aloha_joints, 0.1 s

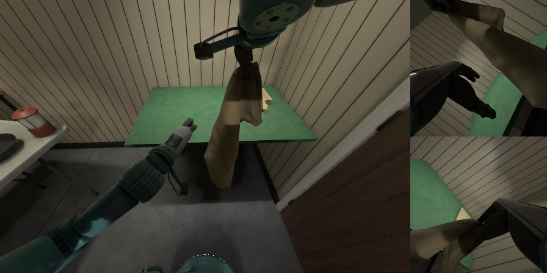R joints 152 20 -115 112 77 -79 85, 510 -102 435, 33 -26 -91, 94 0 34, 0, tips 15 37 125, 17 52 126, 6 45 62. L joints 30 25 -48 136 -15 -70 31, 482 60 216, 67 -6 -74, -67 39 -63, 87, tips 15 4 125, 21 -98 126, 4 -98 126. Torso joints 306. Base. Head 0 45. Camera 151 -1 564, 71 0 -71, 0 -100 0
[0.527, 0.430, -0.830, 2.376, -0.256, -1.228, 0.542, 0.91, 0.015, 0.004, 0.125, 0.021, -0.098, 0.126, 0.004, -0.098, 0.126, 2.646, 0.356, -2.007, 1.949, 1.349, -1.377, 1.486, 0.00, 0.015, 0.037, 0.125, 0.017, 0.052, 0.126, 0.006, 0.045, 0.062, 0.306, 0.000, 0.000, 0.000, -0.002, 0.786]

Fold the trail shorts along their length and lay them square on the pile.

[0.481, 0.447, -0.751, 2.364, -0.141, -1.173, 0.629, 1.00, 0.015, 0.010, 0.124, 0.021, -0.102, 0.125, 0.004, -0.105, 0.125, 2.647, 0.357, -2.005, 1.949, 1.350, -1.378, 1.485, 0.00, 0.020, 0.071, 0.108, 0.024, 0.019, 0.107, 0.006, 0.045, 0.063, 0.306, 0.000, 0.000, 0.000, -0.004, 0.786]
